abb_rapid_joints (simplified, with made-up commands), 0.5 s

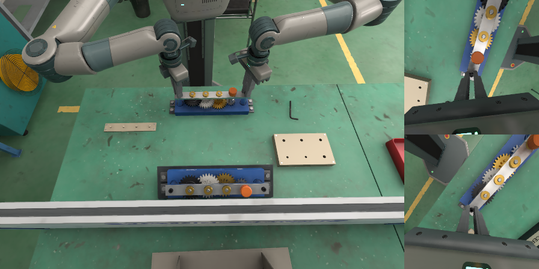R joints 80 38 -85 135 -97 95 164, 422 -140 102, 0 0 -100, 93 38 0, 12. L joints 91 36 -97 127 -94 84 -164, 468 132 102, 0 0 -100, -96 -27 0, 12. Torso joints 733. Base. Camera 933 -126 736, -44 7 -90, 18 98 -1
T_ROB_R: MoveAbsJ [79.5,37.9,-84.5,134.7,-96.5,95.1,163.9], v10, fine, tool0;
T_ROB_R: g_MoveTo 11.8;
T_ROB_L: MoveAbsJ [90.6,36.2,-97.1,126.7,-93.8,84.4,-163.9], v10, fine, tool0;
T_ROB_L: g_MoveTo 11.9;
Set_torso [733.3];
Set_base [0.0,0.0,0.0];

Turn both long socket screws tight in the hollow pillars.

T_ROB_R: MoveAbsJ [79.5,37.9,-84.4,134.5,-96.4,95.1,164.0], v10, fine, tool0;
T_ROB_R: g_MoveTo 26.8;
T_ROB_L: MoveAbsJ [90.6,36.2,-97.1,126.6,-93.7,84.5,-164.2], v10, fine, tool0;
T_ROB_L: g_MoveTo 22.9;
